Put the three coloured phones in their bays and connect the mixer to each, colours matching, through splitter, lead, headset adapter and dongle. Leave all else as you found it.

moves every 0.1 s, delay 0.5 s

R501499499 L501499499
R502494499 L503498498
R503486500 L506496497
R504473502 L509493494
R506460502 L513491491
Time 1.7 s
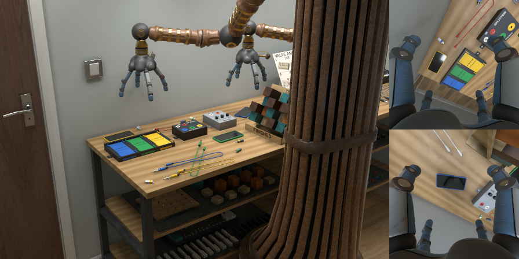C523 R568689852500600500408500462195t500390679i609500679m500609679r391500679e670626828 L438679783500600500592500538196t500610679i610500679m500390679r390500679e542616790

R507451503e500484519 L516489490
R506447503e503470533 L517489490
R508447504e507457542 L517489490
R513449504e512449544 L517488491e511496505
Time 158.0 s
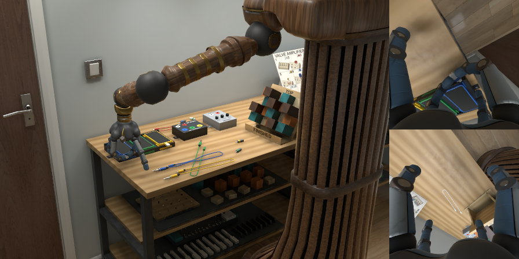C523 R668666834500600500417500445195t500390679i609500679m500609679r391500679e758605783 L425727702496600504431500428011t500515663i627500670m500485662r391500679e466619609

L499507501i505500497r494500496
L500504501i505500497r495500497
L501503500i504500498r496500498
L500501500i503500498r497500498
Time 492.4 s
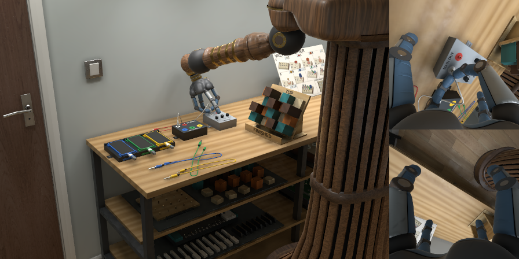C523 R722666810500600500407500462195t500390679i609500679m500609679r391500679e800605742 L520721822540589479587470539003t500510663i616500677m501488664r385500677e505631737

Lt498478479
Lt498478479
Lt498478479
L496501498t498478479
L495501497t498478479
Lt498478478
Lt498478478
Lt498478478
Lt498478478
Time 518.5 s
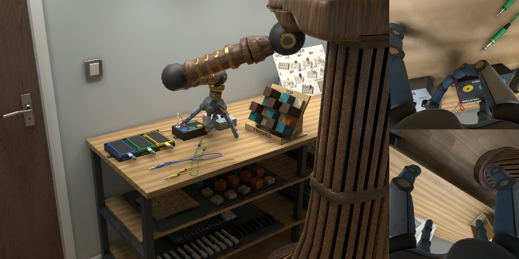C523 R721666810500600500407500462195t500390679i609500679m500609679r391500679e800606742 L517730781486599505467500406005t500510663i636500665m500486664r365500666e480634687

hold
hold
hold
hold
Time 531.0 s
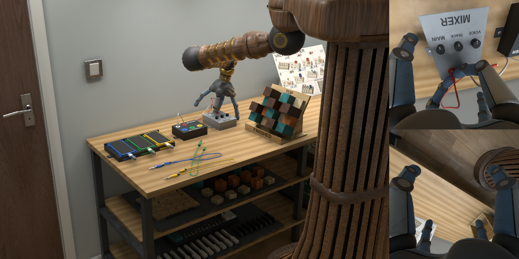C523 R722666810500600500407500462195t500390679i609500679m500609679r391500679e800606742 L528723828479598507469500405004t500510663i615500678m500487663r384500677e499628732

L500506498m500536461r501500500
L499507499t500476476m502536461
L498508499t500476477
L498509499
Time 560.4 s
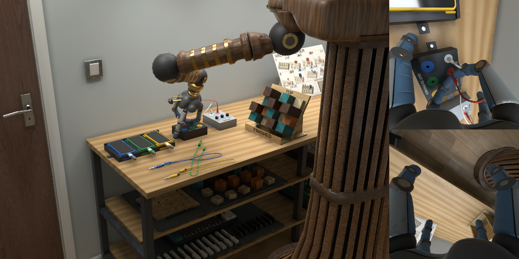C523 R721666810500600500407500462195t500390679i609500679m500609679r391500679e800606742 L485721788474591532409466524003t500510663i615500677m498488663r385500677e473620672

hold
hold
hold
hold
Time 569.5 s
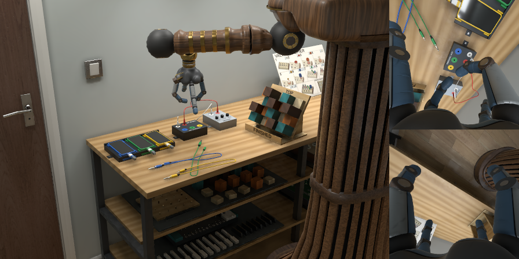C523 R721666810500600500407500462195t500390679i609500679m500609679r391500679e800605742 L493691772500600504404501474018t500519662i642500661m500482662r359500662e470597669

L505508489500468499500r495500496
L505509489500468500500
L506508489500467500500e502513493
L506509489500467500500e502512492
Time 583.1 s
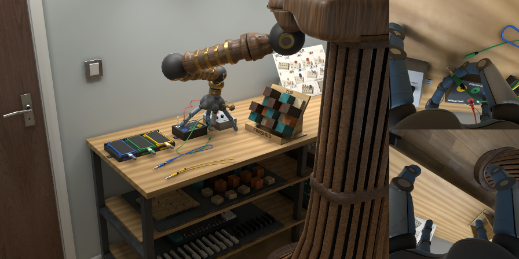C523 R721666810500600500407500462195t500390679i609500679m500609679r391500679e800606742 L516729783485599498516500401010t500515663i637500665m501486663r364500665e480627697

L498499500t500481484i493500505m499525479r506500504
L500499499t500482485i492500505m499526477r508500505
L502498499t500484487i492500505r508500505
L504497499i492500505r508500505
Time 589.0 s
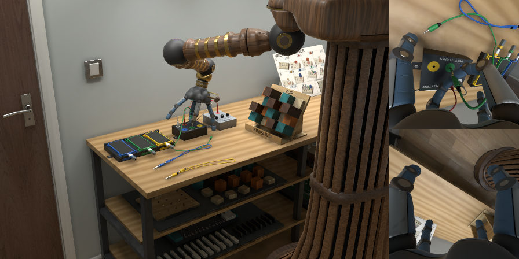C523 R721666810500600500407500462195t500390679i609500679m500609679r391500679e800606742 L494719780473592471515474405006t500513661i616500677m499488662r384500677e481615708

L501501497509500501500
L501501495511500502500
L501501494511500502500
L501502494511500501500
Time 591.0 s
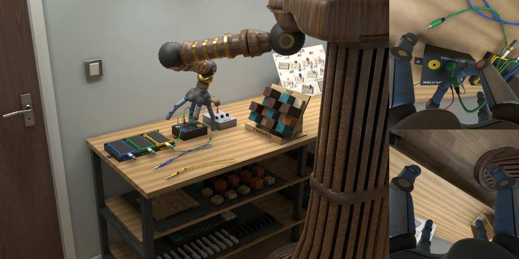C523 R721666810500600500407500462195t500390679i609500679m500609679r391500679e800606742 L494720780471595486515491402005t500512660i616500677m500487662r384500677e477615699

L500501496509500501500
L501501496508500501500
L501501496507500501500
L501502497507500501500e497501488
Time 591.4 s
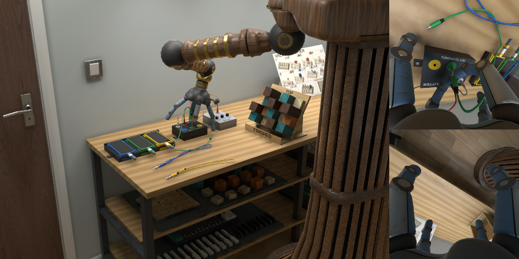C523 R721666811500600500407500462195t500390679i609500679m500609679r391500679e800606742 L494720781472594480515484402005t500512661i616500677m502488662r384500677e479615704

L501501498505500501500m499527474
L500501498
L501502498
hold
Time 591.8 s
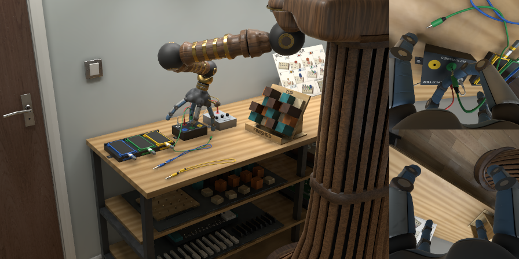C523 R721666810500600500407500462195t500390679i609500679m500609679r391500679e800606742 L494721780470595492515496401005t500512661i616500677m502487662r384500677e477616697

L501501499
hold
hold
hold
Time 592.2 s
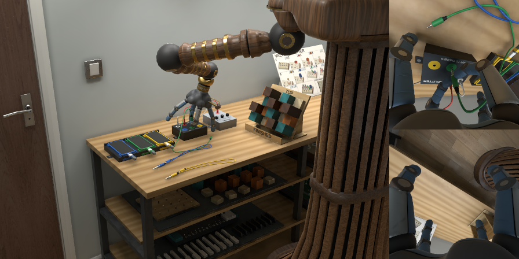C523 R721666810500600500407500462195t500390679i609500679m500609679r391500679e800606742 L494721779469595497515502401005t500512661i616500677m501487662r384500677e476616693

hold
L500501499
L500502499t500489492m499522481
Lt500496498m500508495
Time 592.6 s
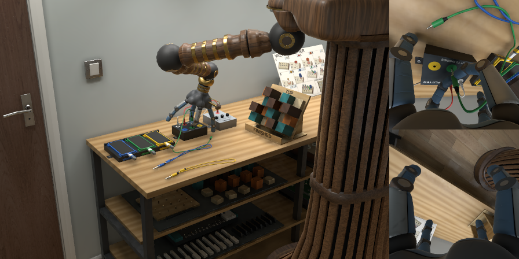C523 R721666810500600500407500462195t500390679i609500679m500609679r391500679e800606742 L494722779469595497515502401005t500512661i616500677m501487662r384500677e476617693

Lt500501500m501500500
Lt500501500m500499500
Lt500502499m500499499
Lt500502499m500498499
Lt500504500m500496500
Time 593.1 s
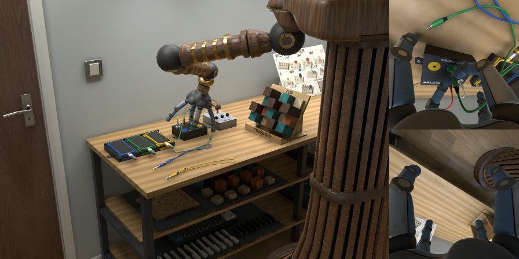C523 R721666810500600500407500462195t500390679i609500679m500609679r391500679e800605742 L494722779469595497515502401005t500512661i616500677m501487662r384500677e476617693

hold
hold
Li511500494r489500494
L500499499501500499500t500500501i517500491r483500491
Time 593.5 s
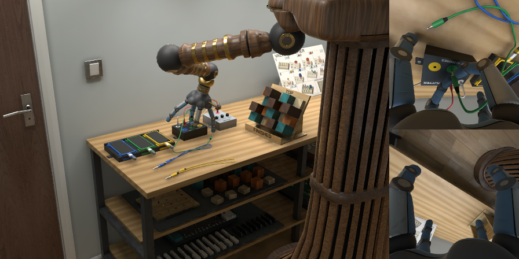C523 R721666810500600500407500462195t500390679i609500679m500609679r391500679e800606742 L494722779469595497515502401010t500515661i616500677m501485662r384500677e476617693

L500495499501500496500t500501501i517500490m499499500r483500490
L500491499501500492500t500501501i515500490r485500490
L499490498501500490500i513500490r487500491
L499490498501500490500i510500493r490500493
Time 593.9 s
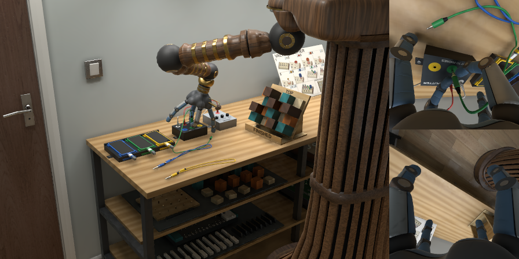C523 R721666810500600500407500462195t500390679i609500679m500609679r391500679e800606742 L494722779469595497515502401017t500518661i616500677m501482663r384500677e476617693

L500490499501500490500t500500501i507500495r493500494
L500490499501500491500i504500497
L500494499501500494500
hold
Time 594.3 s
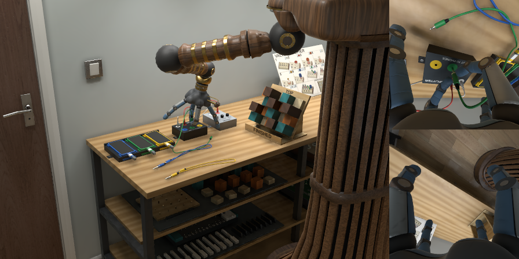C523 R721666810500600500407500462195t500390679i609500679m500609679r391500679e800605742 L495720779477597498515502401018t500519662i636500665m500481663r364500665e475617690

hold
Lr499500500
hold
Lt500495500m500505500
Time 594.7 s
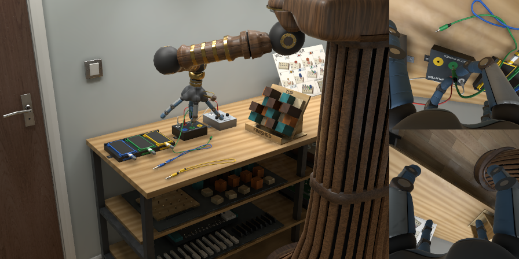C523 R721666810500600500407500462195t500390679i609500679m500609679r391500679e800606742 L495716779490600499515501401019t500519663i646500658m500481663r355500658e474617684

L501499498
Lt500495500m500505500
Lt500495500m500505500
Lt500499499m500501499
Lt500490492i498500502m500515488r503500502
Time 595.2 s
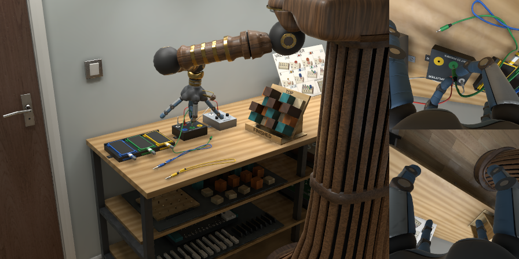C523 R721666810500600500407500462195t500390679i609500679m500609679r391500679e800606742 L495716779491600499515501401019t500519663i646500658m500481663r353500657e474617683

Lt500482482i495500504m500528472r506500505
Lt500476476i491500507m500535462r508500506
Lt500477477i492500507m500534464r508500506
Lt500476478i492500506m500535464r508500506
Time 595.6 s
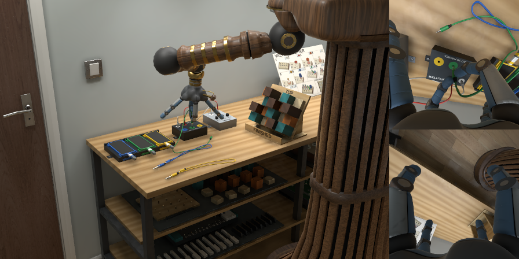C523 R721666810500600500407500462195t500390679i609500679m500609679r391500679e800606742 L496716779491600500515501401009t500514664i646500658m500485663r354500657e474617683

Li492500506r508500506
Li492500505r508500505
Lt500477477i492500505m499535463r508500505
Li493500504r508500505
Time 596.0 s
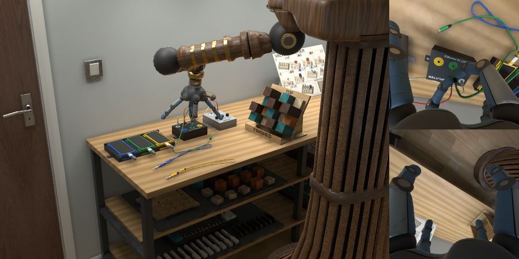C523 R721666810500600500407500462195t500390679i609500679m500609679r391500679e800606742 L496716779491600499515501401006t500512662i640500662m500487662r359500662e474617683

L500501499i493500504r508500505
L500503499i494500503r509500505e501500505
L500504499i495500503e501500506
L500505499i496500502
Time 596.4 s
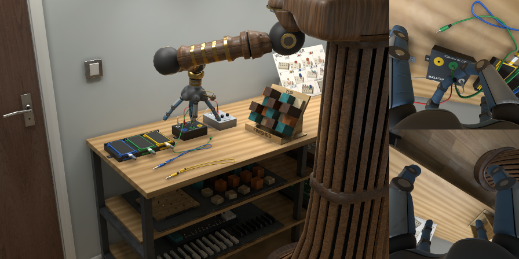C523 R721666810500600500407500462195t500390679i609500679m500609679r391500679e800606742 L496716779491600499515501401006t500512662i631500669m501487662r369500669e474617683

L500507498i496500502r503500501
L500508498i498500501
L500507499
L500507499i499500500m498535463r501500500
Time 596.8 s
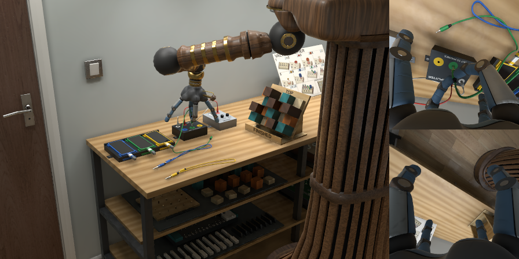C523 R721666810500600500407500462195t500390679i609500679m500609679r391500679e800605742 L495716779491600499515501401006t500512662i623500674m501487662r378500675e474617683

L499509499
L499511498
L499513498i498500500m499535464
L499514499
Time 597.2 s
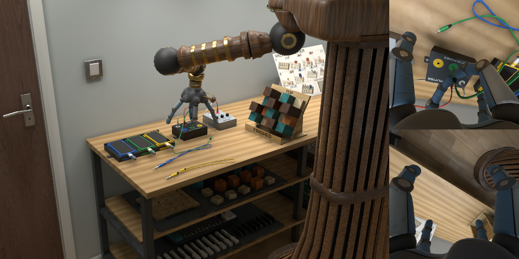C523 R721666810500600500407500462195t500390679i609500679m500609679r391500679e800606742 L496718779491600500515501401006t500512662i618500676m501487662r384500677e474617683

L499510499
hold
hold
hold
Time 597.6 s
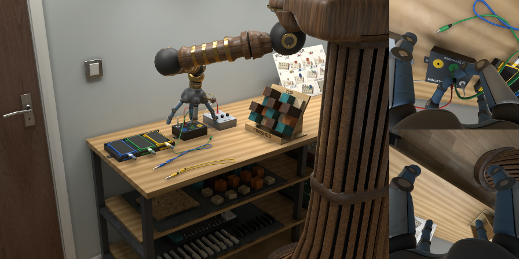C523 R722666810500600500407500462195t500390679i609500679m500609679r391500679e800606743 L496719779491600500515501401006t500512662i617500677m501486662r385500677e474618684

hold
hold
L499502499t500487490m499520484
L499499499t500500499m500501500
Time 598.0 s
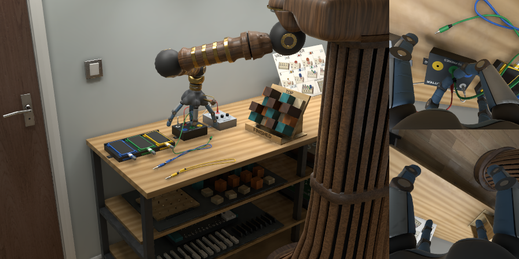C523 R721666810500600500407500462195t500390679i609500679m500609679r391500679e800606743 L496721779491600500515501401006t500512662i615500677m501487662r385500677e475620684

L499499498t500501500m500499500
L499499498t500502500m500498500
Lt500502499m500498499
Lt500503499i502500499m499498499r498500499
Lt500507500i514500493m499493500r486500493
Lt500506501i517500491m498493501r483500491
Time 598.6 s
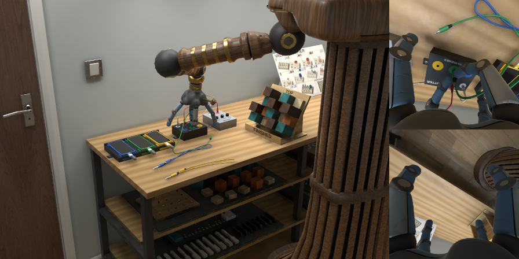C523 R721666811500600500407500462195t500390679i609500679m500609679r391500679e800606743 L496721779491600499515501401007t500513662i615500677m502487662r385500677e475619684

Li521500488m499495501r479500488
Li514500491m499499501r482500488
L500499499i512500491r487500490
L500496499i508500493
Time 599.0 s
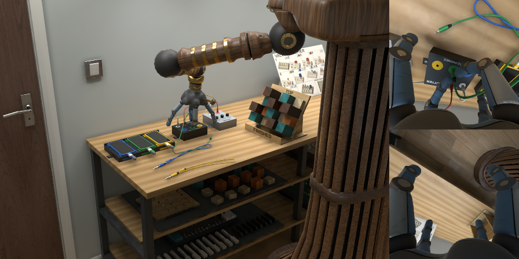C523 R721666810500600500407500462195t500390679i609500679m500609679r391500679e800606742 L495721779491600499515501401013t500516661i616500676m501484661r384500676e474619683

L500492499i506500495r496500496
L500485499r496500496e498490503
L501479499500501499500r496500496
L502471499500502497500
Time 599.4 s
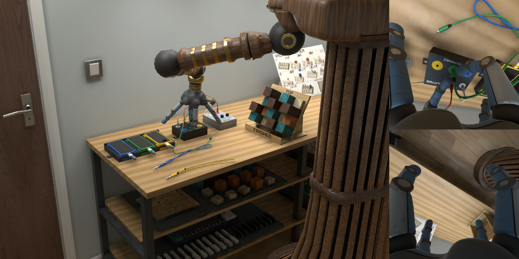C523 R721666810500600500407500462195t500390679i609500679m500609679r391500679e800606742 L495721779491600499515501401024t500521662i638500664m500478663r359500662e474619683

L502467498500504495500
L505468497500509495500
L508474496499514495500e497484498
L512483495499521497500e498486501
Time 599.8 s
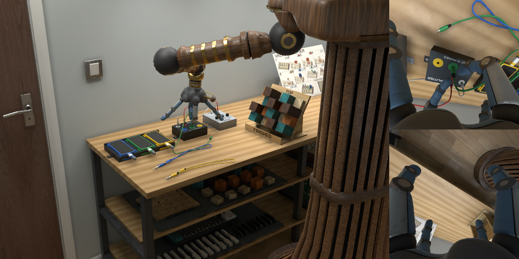C523 R721666810500600500407500462195t500390679i609500679m500609679r391500679e800606742 L495716779491600500515501401023t500521662i646500658m500478663r358500661e474617683

L516491494500528499500e499490502
L519496492500531499500e499492501
L519498491500532499500
L517501492500532500500
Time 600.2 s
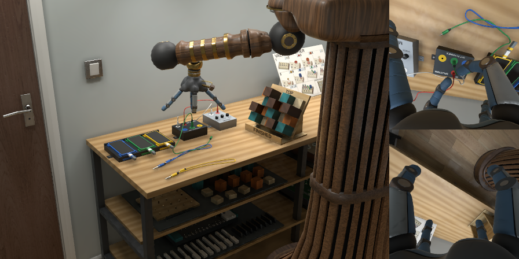C523 R721666810500600500407500462195t500390679i609500679m500609679r391500679e800606742 L498703778498600500505500400023t500521662i646500658m500478663r358500661e472611680

L516504493500532500500
L515509494501532500500e500497504
L514514494501531501500
L513516494501531501500
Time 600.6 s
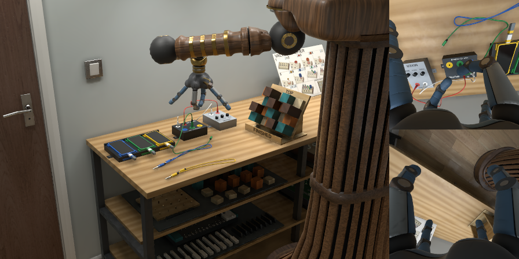C523 R721666810500600500407500462195t500390679i609500679m500609679r391500679e800605742 L505699776500600500462500407023t500521662i646500658m500478663r358500661e471605679

L511517495502530501500
L510519495502525500500
L507521496501518500500
L503524497501510500500e503511506
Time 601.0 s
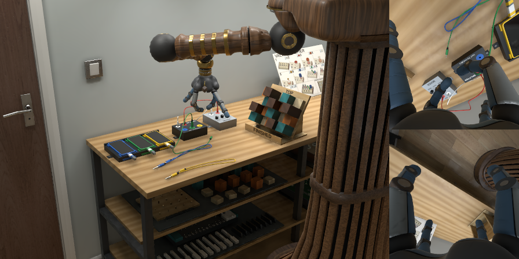C523 R721666810500600500407500462195t500390679i609500679m500609679r391500679e800606742 L512702773499600501422500437023t500521662i646500658m500478663r358500661e471604680

L501525498500504500500e503512506
L501524499e503514505
L500522499e503514504
L500516499
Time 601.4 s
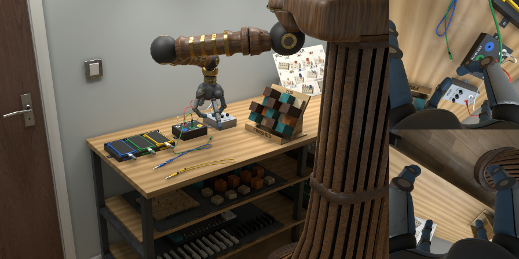C523 R721666810500600500407500462195t500390679i609500679m500609679r391500679e800606742 L517711771499600503403500475023t500521662i646500658m500478663r358500661e471606681

L500510499
L500505498
hold
hold
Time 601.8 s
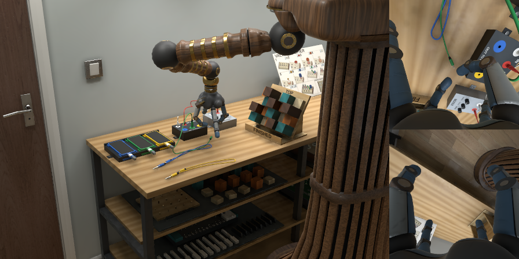C523 R721666810500600500407500462195t500390679i609500679m500609679r391500679e800606742 L517722771500600503402500481023t500521662i646500658m500478663r358500661e473611683

hold
hold
L500505496501500500500
L501510493501501501500
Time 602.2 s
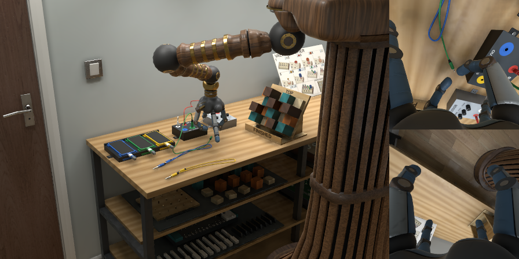C523 R721666810500600500407500462195t500390679i609500679m500609679r391500679e800606742 L517726771499600503402500481023t500521662i646500658m500478663r358500661e473615683

L501514492
L501516494
L501516496
L501514498
L500510499
L500506499
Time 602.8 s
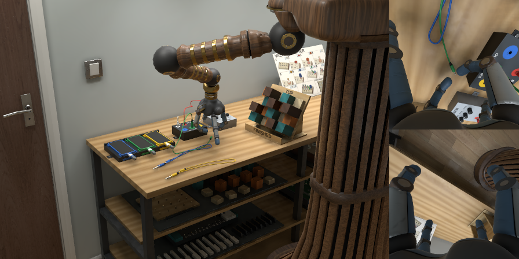C523 R721666810500600500407500462195t500390679i609500679m500609679r391500679e800606742 L518729769499600504402499482023t500521662i646500658m500478663r358500661e473616682

hold
L500500499
hold
hold
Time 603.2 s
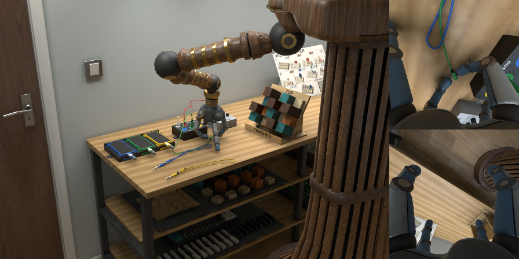C523 R721666810500600500407500462195t500390679i609500679m500609679r391500679e800606742 L518736768499600504402499482023t500521662i646500658m500478663r358500661e474620682

L500500499
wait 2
L500501499i501500500
Lm500499500
L500500499501500500500
hold
Li498501501m500499501
L500501499
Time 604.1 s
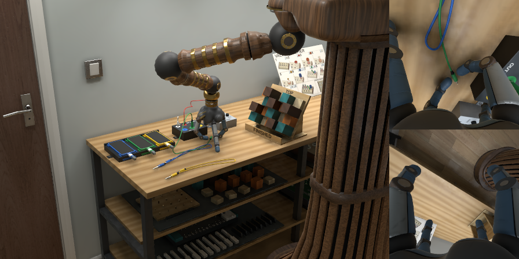C523 R721666810500600500407500462195t500390679i609500679m500609679r391500679e800606742 L518737768499600504402499482023t500521662i646500658m500479663r358500661e475621682

Lt500498501i500501500m500502501r496500497
L500501500t500496501i501500499m500504501
Lt500495500m501505500
L499502499t500495500m500505500
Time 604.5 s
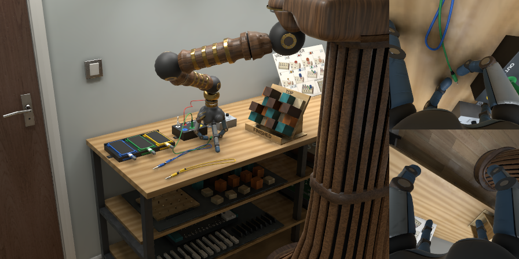C523 R721666810500600500407500462195t500390679i609500679m500609679r391500679e800606742 L518737768499600504402500482023t500521662i647500657m500478662r358500661e475622682

Lt500495500m500505500
Lt500496501m500504501
Lt500496501m500504501
Lt500499499m500502498r501500501
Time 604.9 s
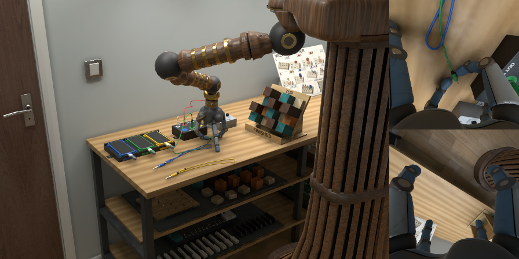C523 R721666810500600500407500462195t500390679i609500679m500609679r391500679e800606742 L518737768499600504402500482018t500518663i645501658m500481663r355500658e475621682

Lt500498497i498500501m500504496r505500504
Lt500496497i497500503m500506496r506500505
Li496500503r506500505
Li496500503r506500505
